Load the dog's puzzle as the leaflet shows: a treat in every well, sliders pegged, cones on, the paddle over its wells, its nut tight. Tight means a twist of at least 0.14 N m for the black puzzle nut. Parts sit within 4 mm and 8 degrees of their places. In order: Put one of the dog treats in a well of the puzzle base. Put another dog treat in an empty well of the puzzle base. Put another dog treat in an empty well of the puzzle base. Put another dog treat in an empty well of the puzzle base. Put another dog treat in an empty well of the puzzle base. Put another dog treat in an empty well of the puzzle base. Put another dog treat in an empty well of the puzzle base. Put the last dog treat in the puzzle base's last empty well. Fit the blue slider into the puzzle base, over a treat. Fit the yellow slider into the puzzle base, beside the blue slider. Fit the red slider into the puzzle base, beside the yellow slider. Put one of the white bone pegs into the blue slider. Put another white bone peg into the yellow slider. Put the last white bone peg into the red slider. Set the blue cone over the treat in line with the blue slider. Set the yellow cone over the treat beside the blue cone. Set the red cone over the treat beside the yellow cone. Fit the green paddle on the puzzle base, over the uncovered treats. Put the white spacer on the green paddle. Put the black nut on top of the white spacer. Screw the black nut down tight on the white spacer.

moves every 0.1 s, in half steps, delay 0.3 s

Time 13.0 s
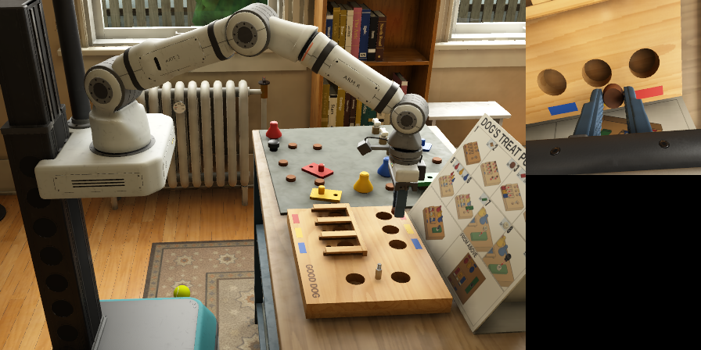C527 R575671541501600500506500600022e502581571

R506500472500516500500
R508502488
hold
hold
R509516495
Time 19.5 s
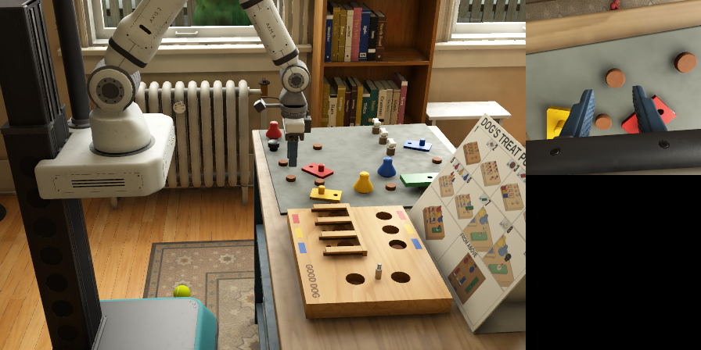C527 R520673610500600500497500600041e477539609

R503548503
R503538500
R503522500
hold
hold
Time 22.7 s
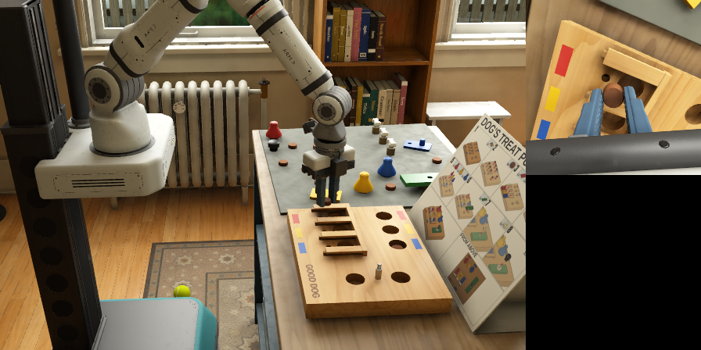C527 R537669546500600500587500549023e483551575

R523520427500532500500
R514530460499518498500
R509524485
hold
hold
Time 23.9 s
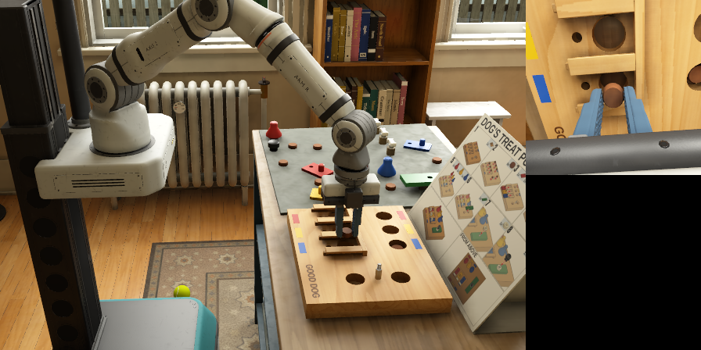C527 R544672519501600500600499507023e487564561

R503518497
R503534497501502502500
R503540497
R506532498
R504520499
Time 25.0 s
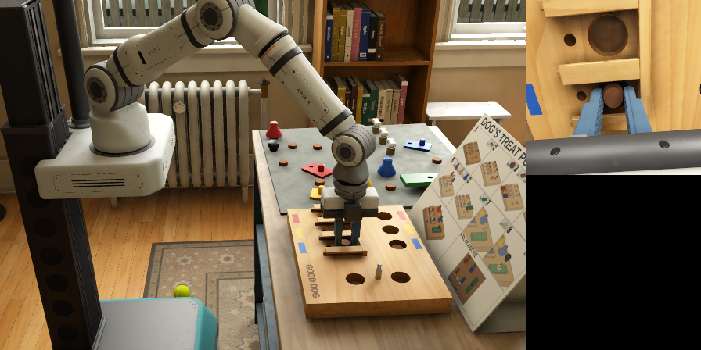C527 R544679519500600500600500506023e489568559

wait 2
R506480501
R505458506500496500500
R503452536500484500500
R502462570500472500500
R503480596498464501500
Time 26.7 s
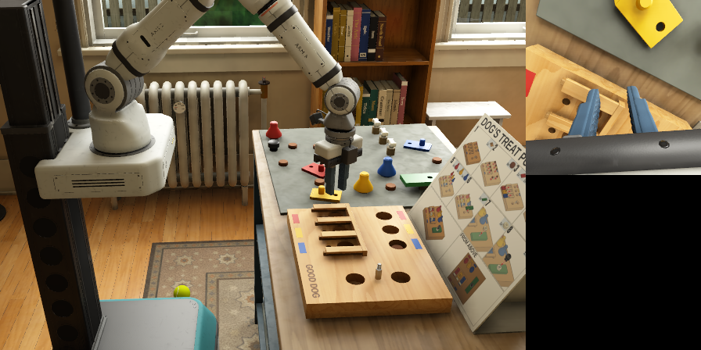C527 R543670567500600499576500565030e487550586

R501506610501458502500
R501506610500458500500
R501506610500458500500
R501504610503458500500
R501504610503458500500
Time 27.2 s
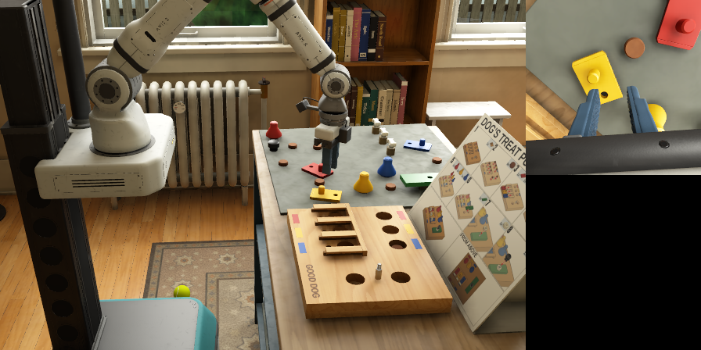C527 R543671596500600500545500589030e487548602

R501506610500458500500
R501506610500458500500
R502506611501458502500
R501506610501460502500
R503506608503460500500
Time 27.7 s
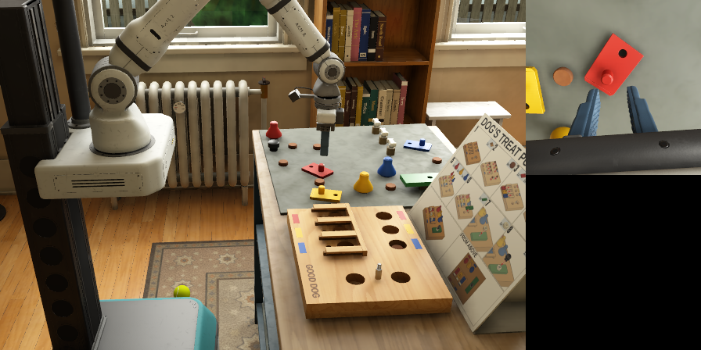C527 R542672623500600500512500599030e487549617

R502506604502460499500
R503506583500468500500
R504504559500478500500
R503504529
R503504510
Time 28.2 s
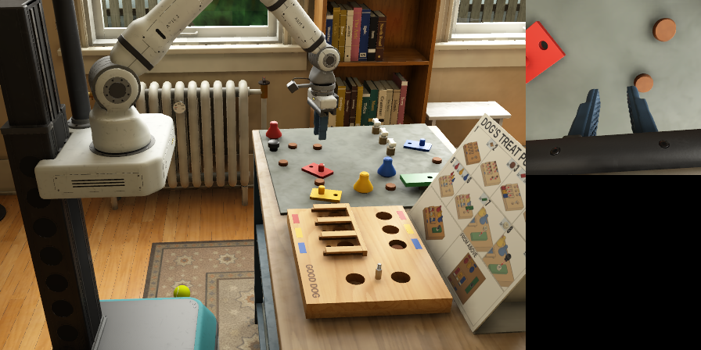C527 R542673654500600500470500595030e487552632

R504502502501500502500
hold
R506502501500500500500
R506506501500500500512
R504520502
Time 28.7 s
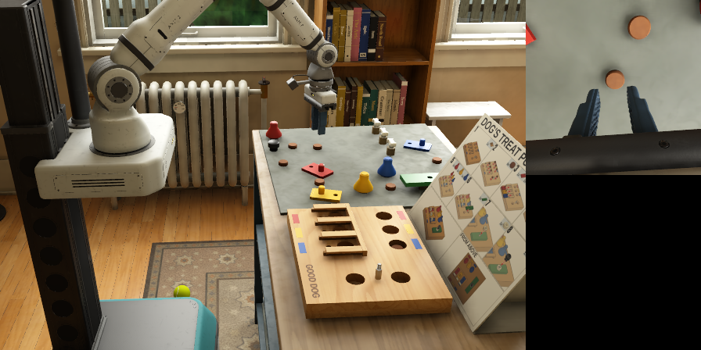C527 R542673662500600500461500592030e487554637

R505534503
R507548505
R507556505
R505550503
R504536502
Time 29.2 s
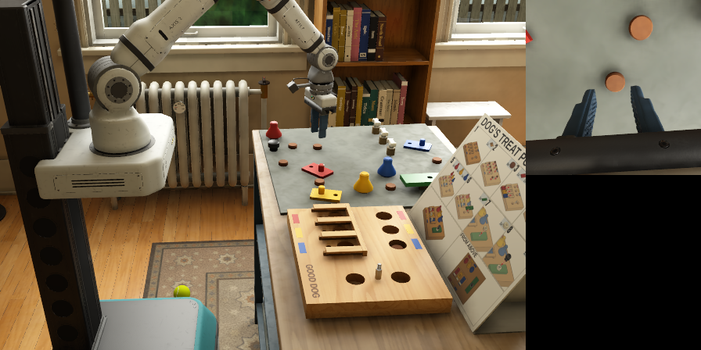C527 R542676662500600500461500592042e488556637

R503520500
hold
hold
hold
hold
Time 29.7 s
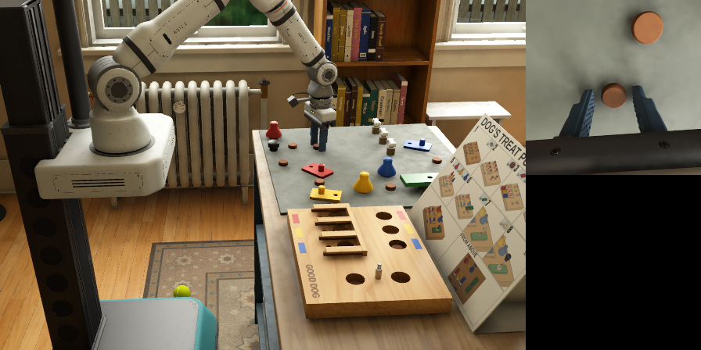C527 R542687663500600500461500592042e492562639

R505502503
R504502505
hold
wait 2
R504502502500500500480
hold
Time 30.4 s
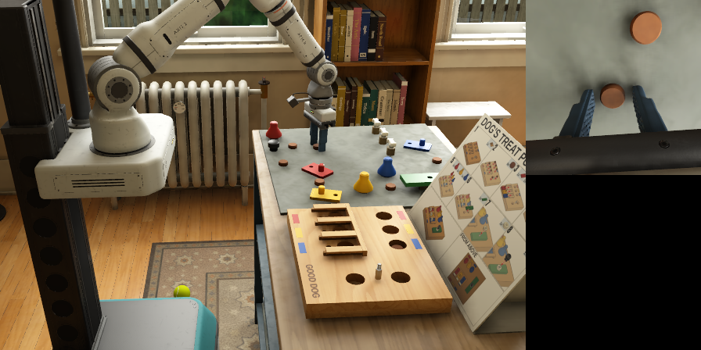C527 R542686663500600500461500592042e492562639

hold
hold
R506504501
hold
hold
R504504502
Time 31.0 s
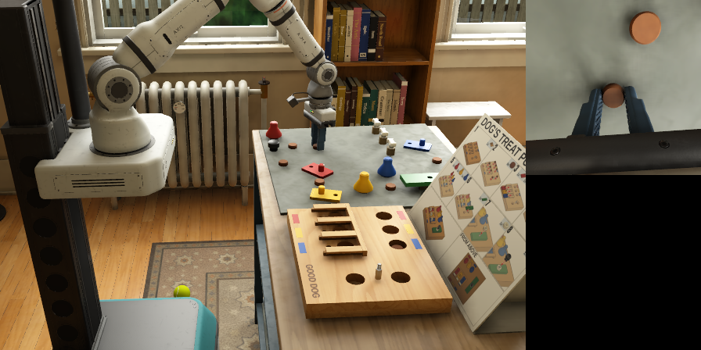C527 R542686663500600500461500592024e492562639

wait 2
R506482498
R507460489500502500500
R514450460500510500500
R523452430500516500500
R528462411498520501500
R529468405498522501500
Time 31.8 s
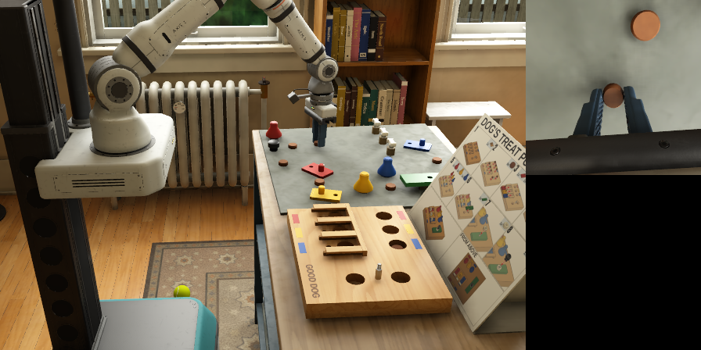C527 R543682662500600500461500592023e490559638

R530472404500522500500
R531474401500522500500
R531478401500522500500
R532480400498522501500
R532486400498522501500
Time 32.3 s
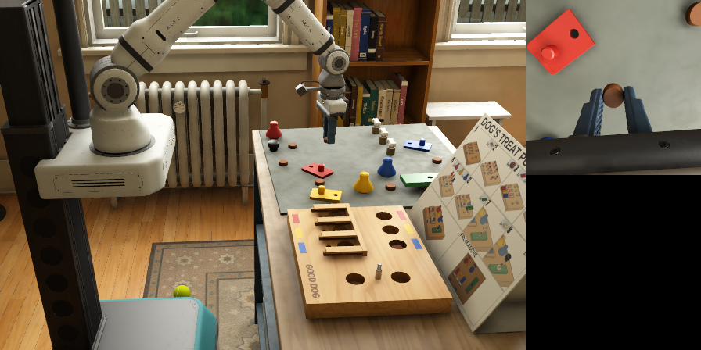C527 R547672642500600500476500597023e489552624

R534492398500524500500
R532498397500524500500
R532504397497522500500
R532506397497522500500
R531510398500524500500
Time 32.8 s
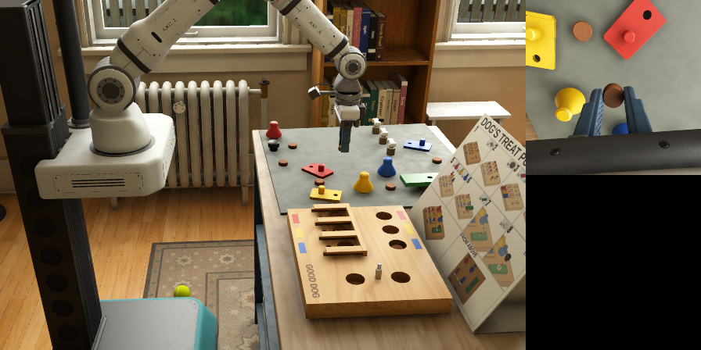C527 R554666615500600500497500600023e491552610

R532514397500524500500
R532518397500522500500
R534522398500522500500
R532524397500522500500
R532524400497522500500
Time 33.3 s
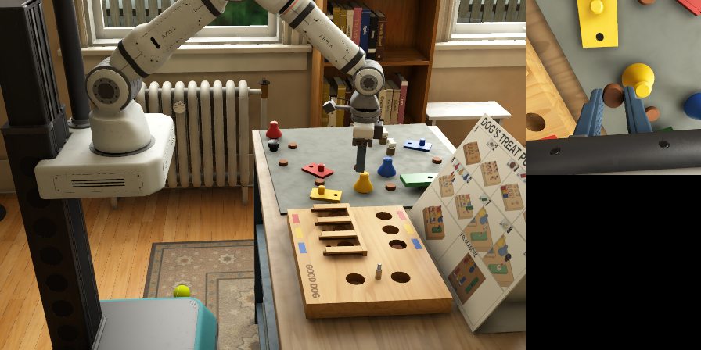C527 R562667585500600500521500598023e495557595

R531524405497522500500
R527520425500516500500
R520514445500510500500
R513508472499506498500
hold
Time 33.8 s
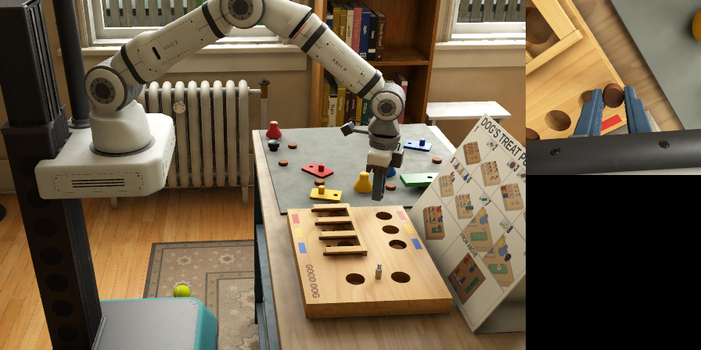C527 R568673558500600500540500592023e500569581

hold
hold
hold
hold
R507502497
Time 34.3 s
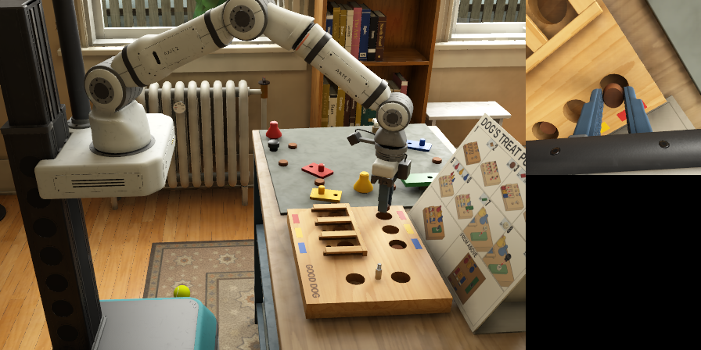C527 R570674551500600500545500589023e501573578

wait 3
R509514498
R510526497
R509530498
R506524498
R506514498
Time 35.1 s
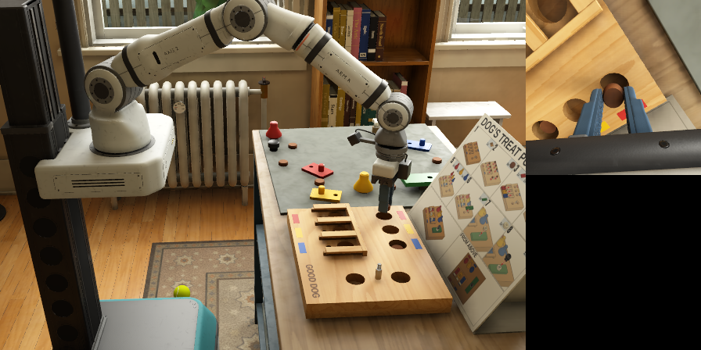C527 R570675551501600500545500589023e501573577

R506508498
hold
hold
R507502499500500500509
hold
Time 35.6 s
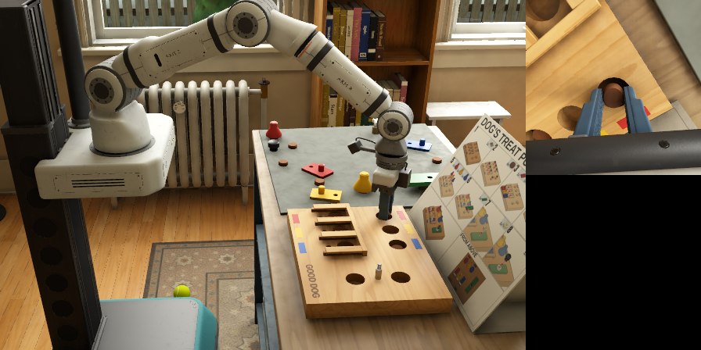C527 R571679551500600500545500589023e502576577

hold
R506504498
hold
hold
hold
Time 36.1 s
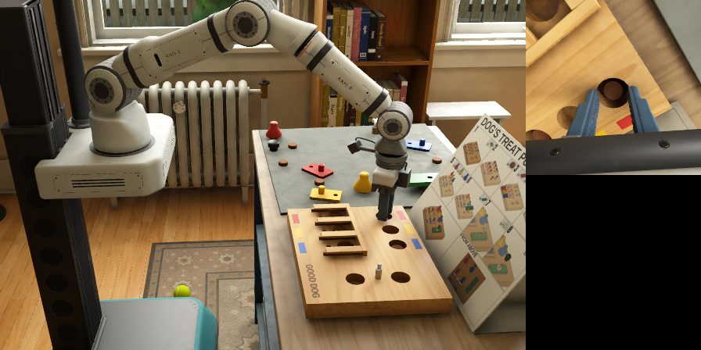C527 R570679551501600500545500589032e502576577

R504480502501498502510
R497460513501496502500
R477460542500490500500
R457478571500482500500
R447492587500478500500
R444500589500478500500
R442504591500478503500
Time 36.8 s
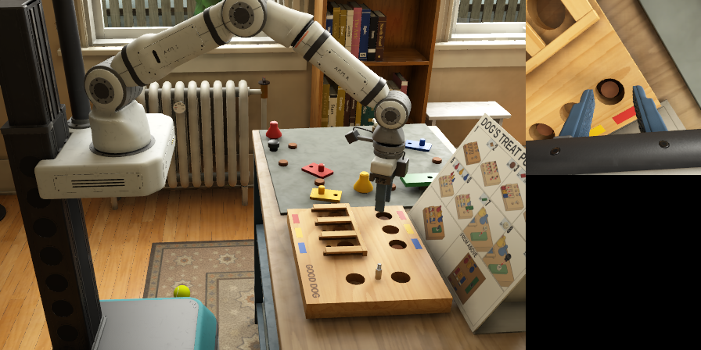C527 R568673555501600500541500591042e499569580

R440504592500476503500
R442504591501476502500
R442504591501478502500
R443504592501478502500
R443504592501476502500
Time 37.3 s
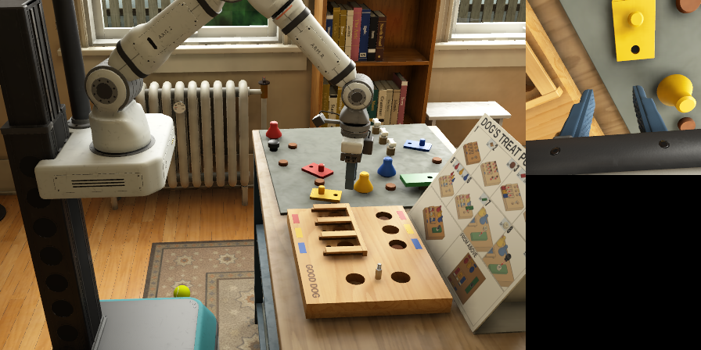C527 R552672579500600499522501598042e492554592

R442504591501476502500
R442504591500476500500
R443504592500478500500
R442504593501478502500
R442504591501478502500
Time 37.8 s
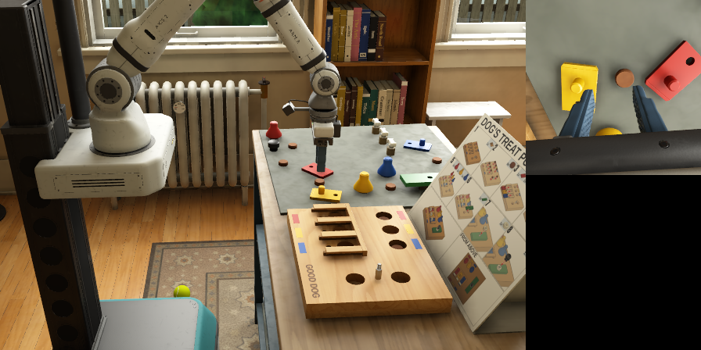C527 R536672604500600500500500600042e484545605

R445504585501478502500
R458504570501482502500
R472504548501488502500
R487502526
hold
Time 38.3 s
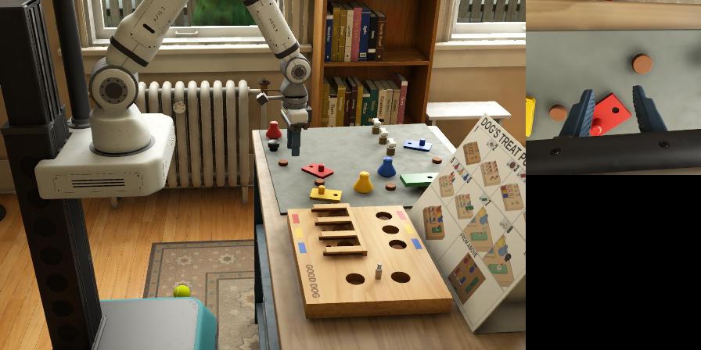C527 R520673628500600499480501598042e477540619

hold
hold
R503518500
R503536503
R503550503
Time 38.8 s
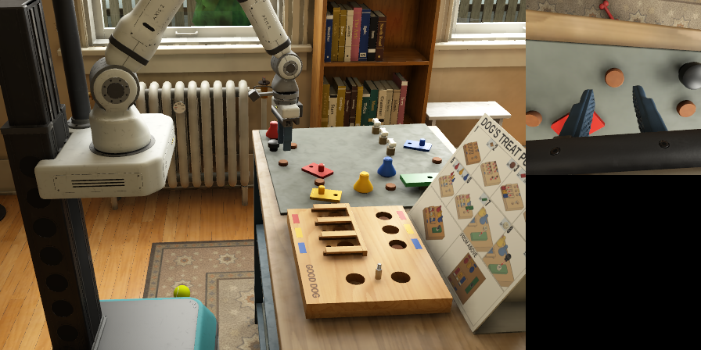C527 R516673634500600500475500597042e475539622

R503556503
R503548500
R504536502
R503520500
R503510500
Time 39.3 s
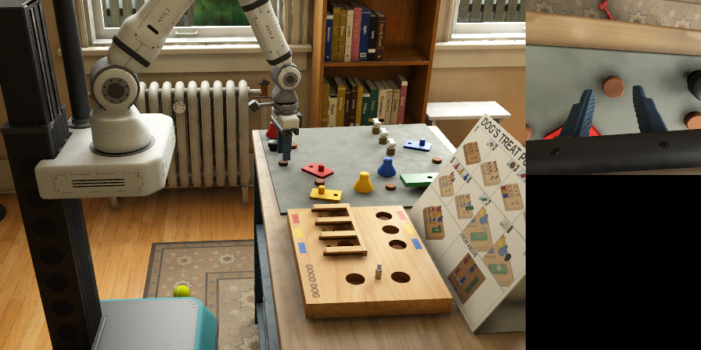C527 R515682635500600500475500597042e481544624

hold
hold
hold
hold
R503502500
R501502502
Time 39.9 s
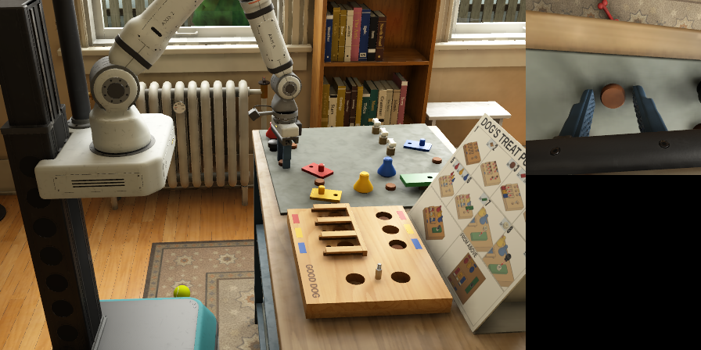C527 R516687635500600500475500597042e484547625

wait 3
R503504500500498500480
hold
R503502500500500500500
hold
hold
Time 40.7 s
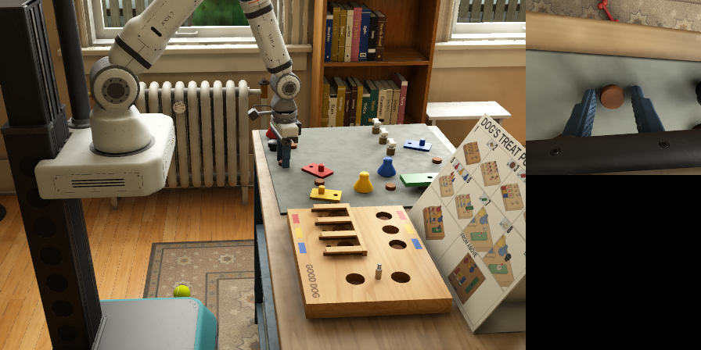C527 R515687635500600500474500596034e484547625

hold
hold
hold
R505482496500502500500
R509460485500508500500
R516456456500522500500
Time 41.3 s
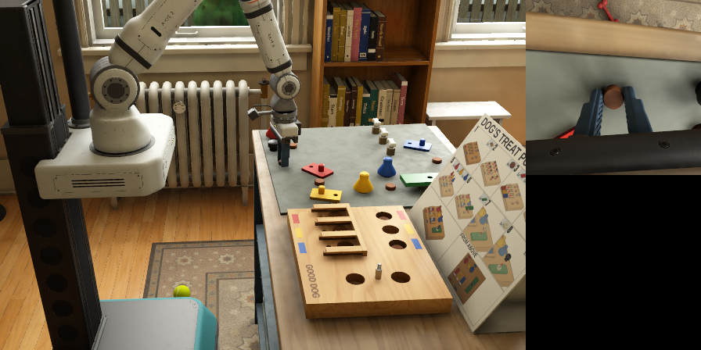C527 R515686635500600500474500597023e484547625

R525466426500538500500
R531478405498548501500
R534486398498552501500
R535490397500552500500
R535490397500552500500
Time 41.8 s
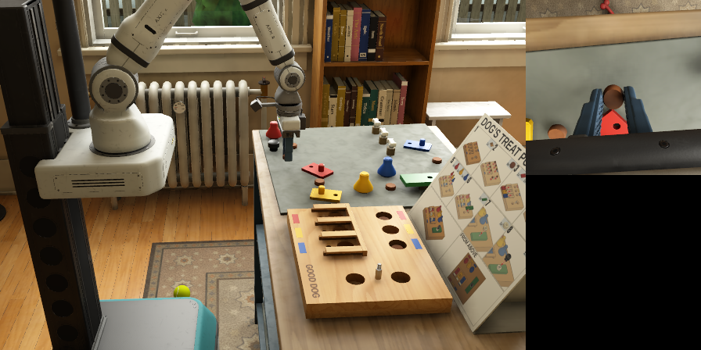C527 R518678626501600500489500599023e479542618

R534490398498552501500
R534490398498552501500
R535490397497552500500
R534490396497552500500
R532490397500552500500
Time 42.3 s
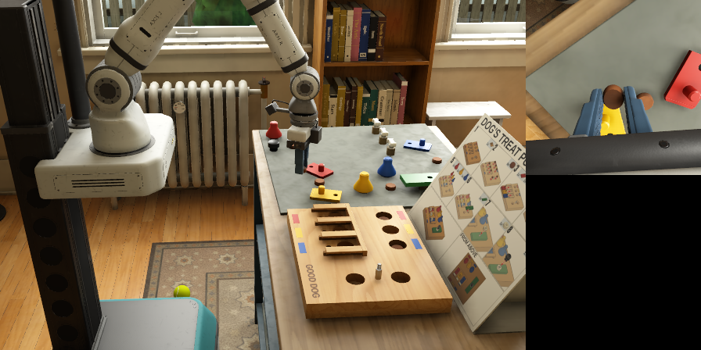C527 R525674599500600501537500593023e480542602

R535490397500550500500
R535488397498550501500
R535490397497552500500
R534490396499552498500
R534492396500552500500
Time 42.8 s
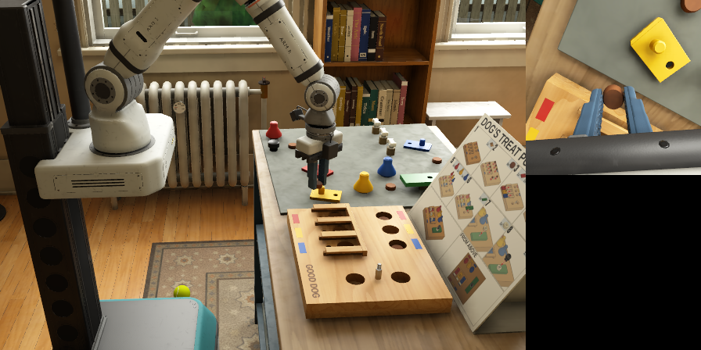C527 R534670569500600501578500562023e482545588

R535498397500550500500
R531508405498546501500
R523522433498534501500
R515530462499518498500
R509524485499508498500
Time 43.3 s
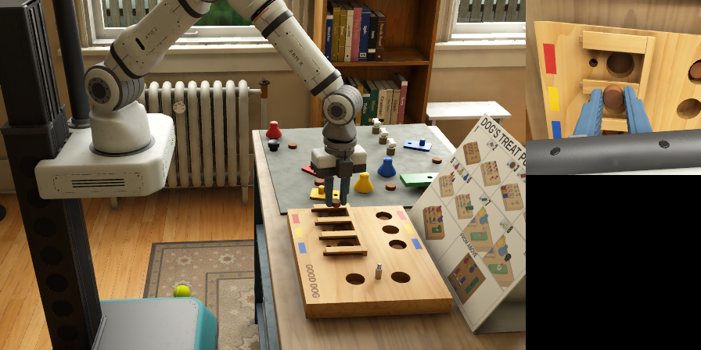C527 R541668541500600500598500519023e484552574

hold
R504504499
hold
hold
hold
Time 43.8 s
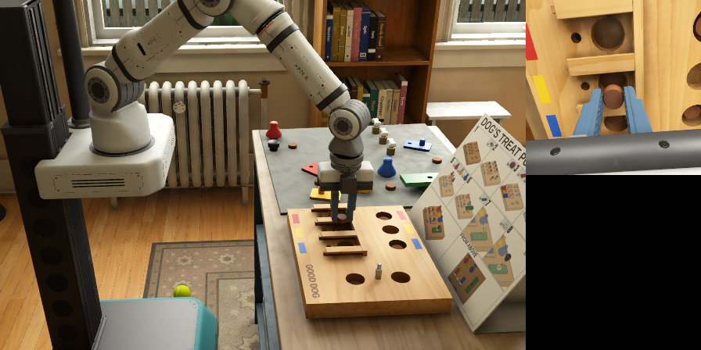C527 R543672534500600500600500506023e487558569

hold
R505502496
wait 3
R503518500
R501534502
R503540500
R504534499500498500500
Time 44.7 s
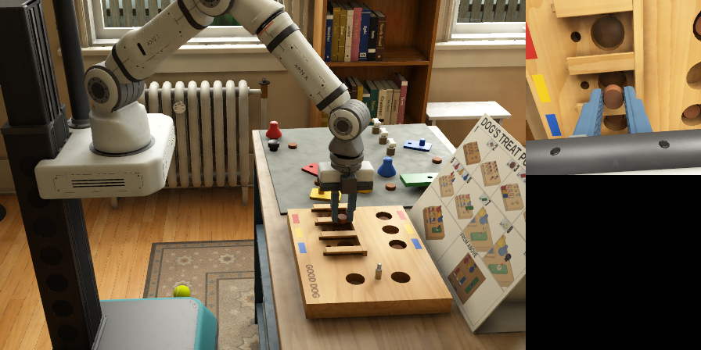C527 R543672534500600500600500506023e487558568

R504520499
hold
hold
R503504497500500500507
hold
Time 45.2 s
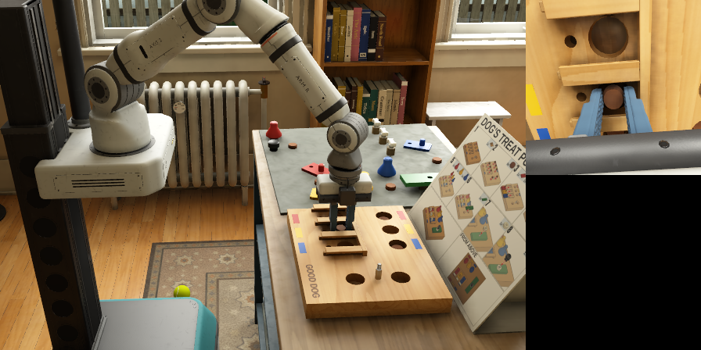C527 R543679534500600500600500507023e489562567

hold
hold
hold
hold
R506480501
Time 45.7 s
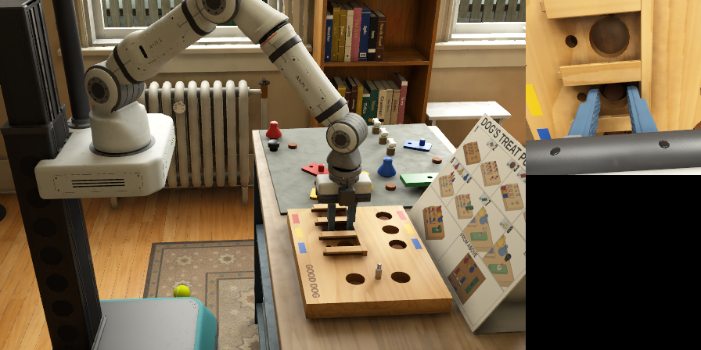C527 R543679534500600500600500507030e489562567

R503458507501498502500
R499452537501484502500
R492462570500468500500
R489480594500458500500
R486496604500454500500
R487506605501452502500
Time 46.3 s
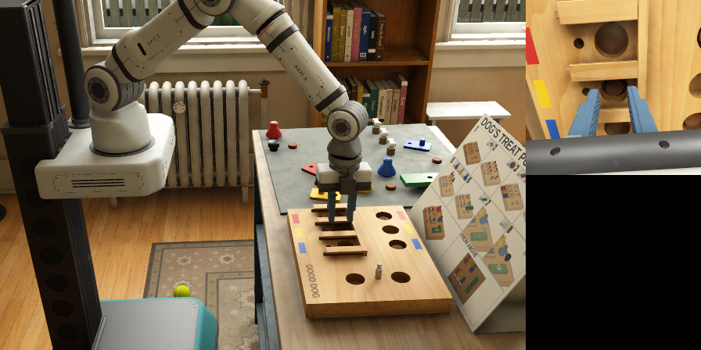C527 R543673536500600500600500509030e487557570

R486506607501452502500
R486506607500454500500
R486506607500454500500
R486506607501452502500
R486506607501452502500
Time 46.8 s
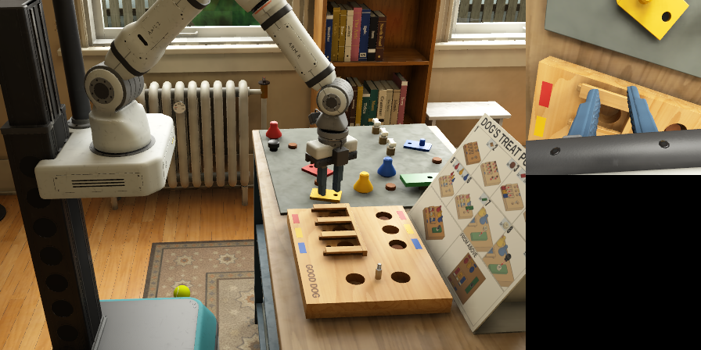C527 R539670562500600500588500547030e484548585

R486504607503454500500
R487504608503454500500
R487506608501452502500
R487506608501452502500
R487506608500454500500
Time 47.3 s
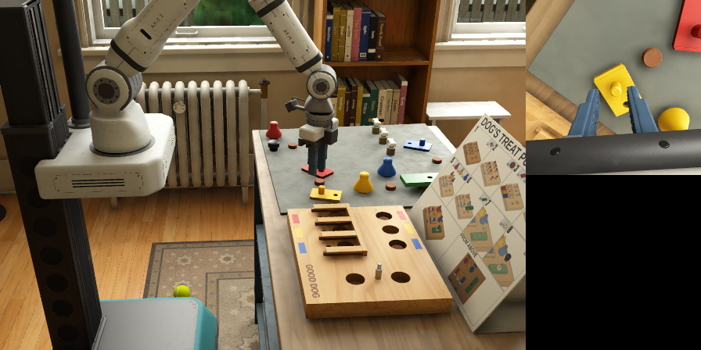C527 R534671591500600499560501580030e482544600

R486506607500454500500
R484506608501452502500
R487506608503452500500
R487506608503454500500
R485506609501454502500
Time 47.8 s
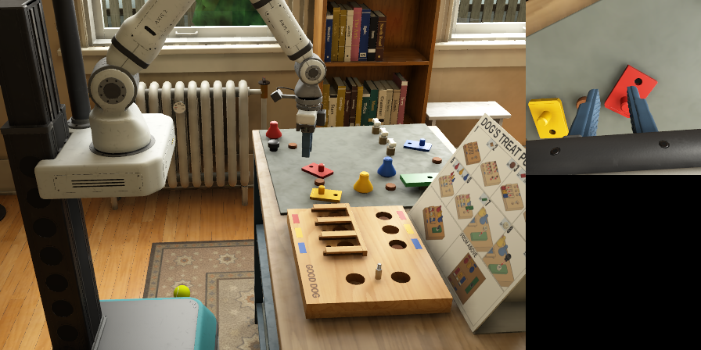C527 R530672622500600499516501599030e481543616

R487504608500454500500
R488504603500456500500
R490506580501464502500
R494506556501476502500
R501504530503488500500
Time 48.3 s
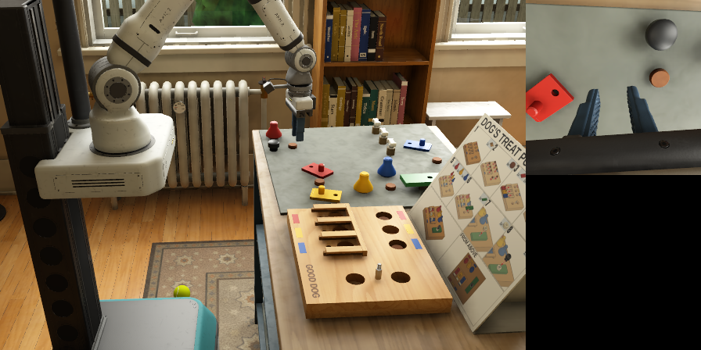C527 R525672651500600499473501596030e478544631

hold
hold
R503502500500500500500
hold
R504504502500500500511
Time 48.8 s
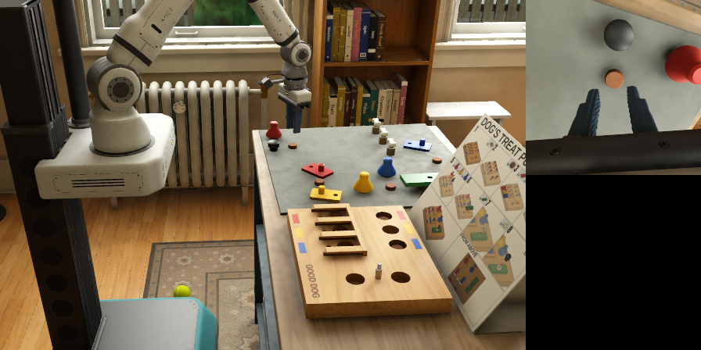C527 R524673664500600500454500589030e478546638

R504518502
R504536502
R503550503
R503556503
R503548503
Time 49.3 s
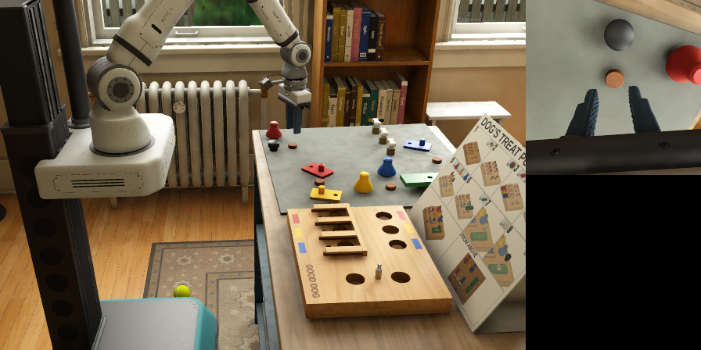C527 R524674664500600500454500589038e478547638

R504536502
R504520502
R503510500
hold
hold
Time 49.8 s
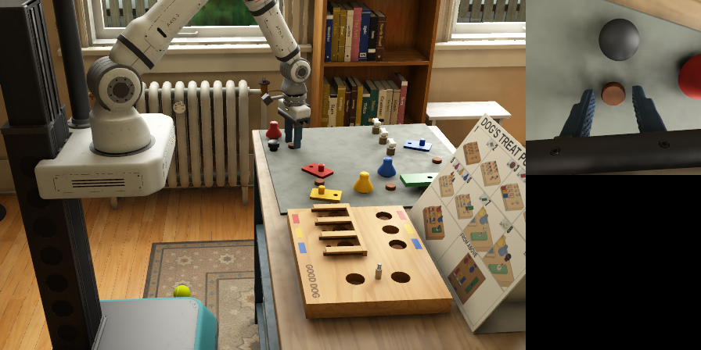C527 R524685665500600500454500589041e484553641

hold
hold
R504502502
hold
R503504503
R503504503
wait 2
R503502500500500500481
